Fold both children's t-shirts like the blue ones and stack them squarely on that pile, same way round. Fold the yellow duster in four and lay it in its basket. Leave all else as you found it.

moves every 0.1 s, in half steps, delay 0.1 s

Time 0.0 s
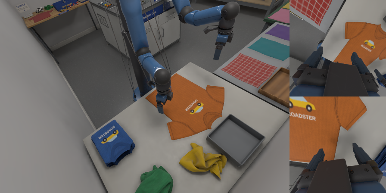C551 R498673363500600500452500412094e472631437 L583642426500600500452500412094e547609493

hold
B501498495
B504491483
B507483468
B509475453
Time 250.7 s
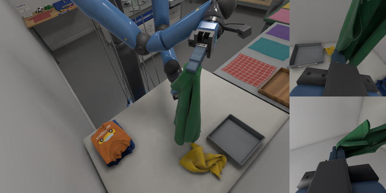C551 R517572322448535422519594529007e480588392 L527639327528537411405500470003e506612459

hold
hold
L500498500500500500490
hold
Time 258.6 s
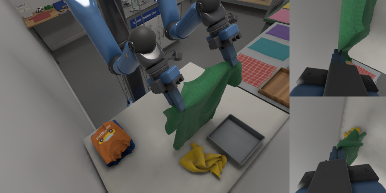C551 R510597307539578451429560537007e447605382 L564597350539577450466563570002e520603438

R508506489491482513500 L511506488505510496500
R508506489492482511500 L510506489505510494500
R509506487492482511500 L510506489505508494500
R508506489492484511500 L510504489505508496500
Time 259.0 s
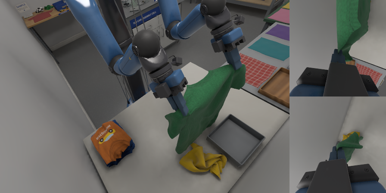C551 R512599304539578451419554523007e448603380 L566599347538578451474560575002e521601436

R507504490493484510500 L509504491505508496500
R506504492494488508500 L506504492504506497500
R503502495495492506500 L505502496504504497500
R501500498 L503500499501504498500
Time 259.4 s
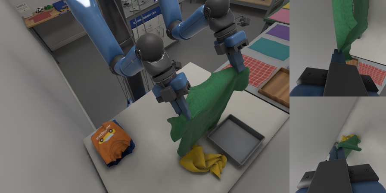C551 R513600302538579452413548510007e450602379 L568600345538579452480558579002e522600434

R500500500500498500500
hold
hold
hold
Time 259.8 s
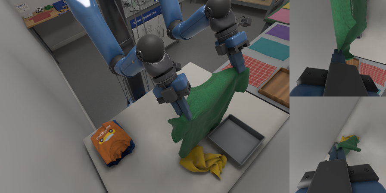C551 R514601301538579452412547508007e450602379 L569600345538579451481558579002e523600434

R500498500
hold
hold
hold
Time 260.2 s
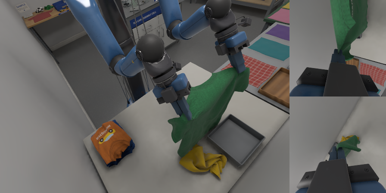C551 R514601301538579452412547508007e450602379 L569601345538579451481558579002e523600434

hold
hold
hold
hold
hold
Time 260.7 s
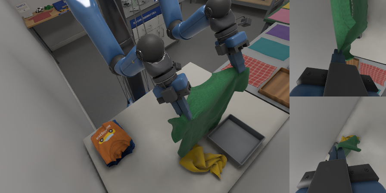C551 R514601301538579452412547508007e450602379 L569600345538579451481558579002e523600434

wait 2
R493504505 L494504508
R486510513498500499500 L485508515499500497500
R481514519496500498500 L479512523
R476518524496500498500 L472516528498500499500
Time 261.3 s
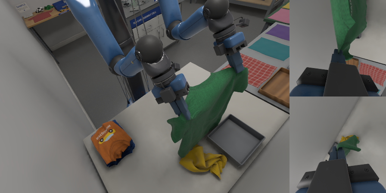C551 R512602303538579451412548508007e448603380 L568602346539578451482558579002e521602436

R473522526496500498500 L470520532496498498500
R472526528496500498500 L470524532
R472530528496500498500 L470526532498500499500
R474530529 L471528530497502501500
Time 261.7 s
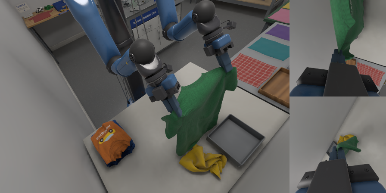C551 R507607308540577449413549506007e442608388 L561606353540577450482560578002e517607445

R474532529498500499500 L473530531
R474532529497500496500 L474532529497502501500
R472532528 L472534528
R472534528498500499500 L472534528499502502500
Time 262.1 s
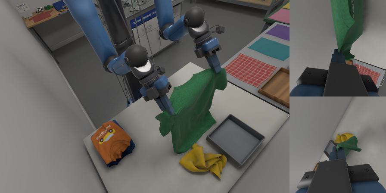C551 R501614315541575448414551505007e433612398 L555613360539576448482561577002e512611455

R474536527498500499500 L474534529499500502500
R474534527496500498500 L474534527497500501500
R474534527 L474536527497502501500
R474536527498500499500 L474534527
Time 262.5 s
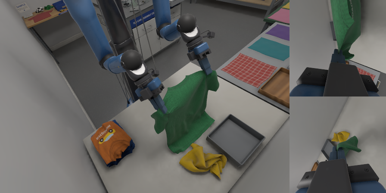C551 R495622321542573447415552505007e425614408 L549621366538576447482562576002e509614466

R475536526 L474534527499500502500
R475536526498500499500 L475536526498500504500
R475536523496500498500 L474538525
R475538523 L474538525499502502500
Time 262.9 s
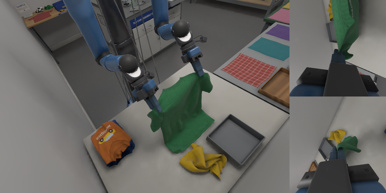C551 R490630327542573446415553504007e417615417 L544629373536576446481563575002e506615476

R476540524 L476538524
R476538524499500497500 L476538524
R476538524 L475538526499502502500
R476538524498500499500 L477538526
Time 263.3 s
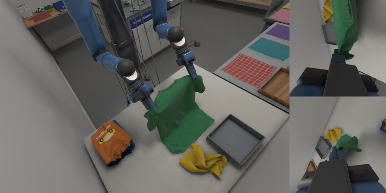C551 R485639333543571445416554503007e410613426 L538638378535576445481563575002e504615486

R476538524 L476538524499500502500
R475538526498500499500 L476538524
R477538526496500498500 L475538526499502502500
R477538526 L477538526499502502500
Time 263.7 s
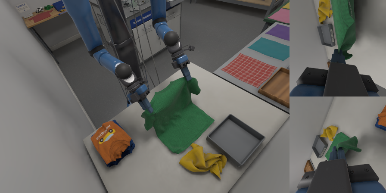C551 R479647338544570444416554503007e404611434 L533646384534576445481563575002e503614495

R477536526498500499500 L477538526499500502500
R476534524 L475536526498500504500
R475536526498500499500 L477536526500502504500
R477536526 L477538526
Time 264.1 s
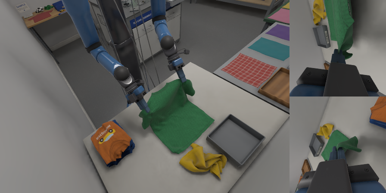C551 R474656344544569443417555502007e399608440 L528655390532576444480564574002e503612502

R477536526499500497500 L477538526501502503500
R477536526 L477536526
R477534526498500499500 L478534525500500504500
R480528521 L479532523
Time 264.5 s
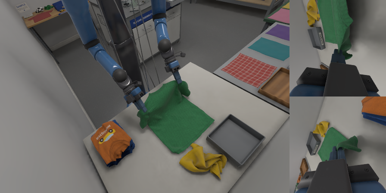C551 R469664350545568442417556501007e395605446 L523663396530577444479563575002e504610508

R484524519 L484524519501502503500
R489516512498500499500 L488518514
R495510506 L495510506
L499502502
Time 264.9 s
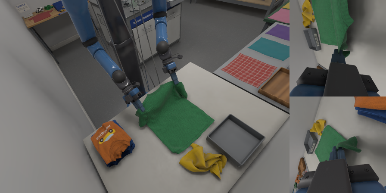C551 R466669354546567441418557501007e393604449 L519669400528578444479562575002e506609512

R500500500
hold
hold
hold
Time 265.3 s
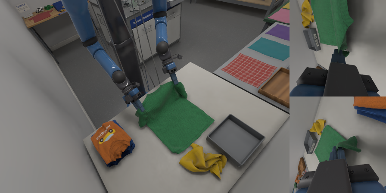C551 R466670355546567441418557500007e393603449 L519670400528578444479562575002e506609512

hold
hold
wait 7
R496496500 L495504502
R491494500501502503500 L489510503502502501500
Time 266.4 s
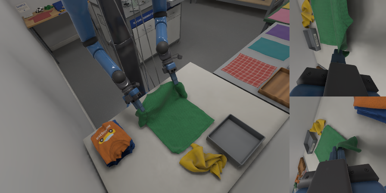C551 R466670355546567441418557500007e393603449 L519669400528578444479562575002e506609512

R488494501500502504500 L482516504504506502500
R484494501499502506500 L478520504504506502500
R480496503501504507500 L477524506504506502500
R480496503502506505500 L475526505504508502500
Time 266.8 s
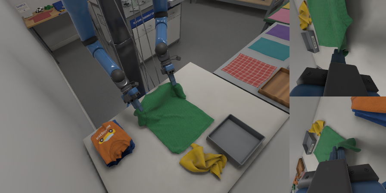C551 R463669355543568441416554502007e393603451 L516673401526579445480560577002e507609511

R480498503499506506500 L475528505505508503500
R480500503499504506500 L475526505504508505500
R480500503499504506500 L475528505504504505500
R478504502501504507500 L475530505503500506500
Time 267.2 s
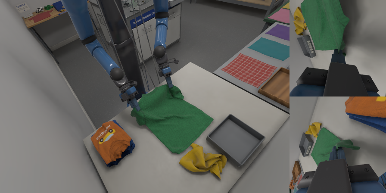C551 R459668356537570439414550505007e392601452 L510679402521581446483558580002e509610510

R478512504502504505500 L476532503502498510500
R478520504502504505500 L474532502502496510500
R481524506501504507500 L476528503502494510500
R484526510 L481524506503494511500
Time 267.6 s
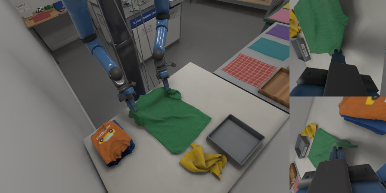C551 R454671357532572439412546508007e392601454 L505686403517583448479555581002e510610508

R487528511501502503500 L488518510502492510500
R491530513504502500500 L494512512500490509500
R496532516505502498500 L499510515500490509500
R497534519505502498500 L502508517499490506500
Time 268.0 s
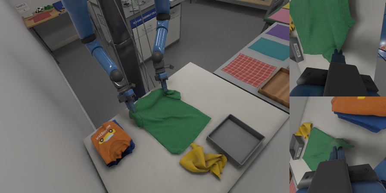C551 R451677359530574440411544511007e391600454 L502690405514585449470552580002e511611507

R496534521506502497500 L503506520499488506500
R498532521507502495500 L503506520501488507500
R498530521510504494500 L503504520501488507500
R500528522511506492500 L505504521500488504500
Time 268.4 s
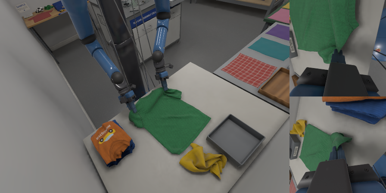C551 R450685363531576443413546514007e391601453 L503692409514586451460551576002e512610509

R500524525511506492500 L505504521500488504500
R501522523510504494500 L505504521500490504500
R501518519507502495500 L504502518500492504500
R502512514505502496500 L502502513501494503500
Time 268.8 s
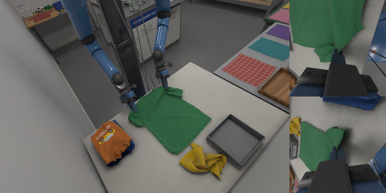C551 R451691369533578447416550522007e390601452 L504693414515586452451549573002e513609512

R500506509504502497500 L502500505
hold
hold
hold
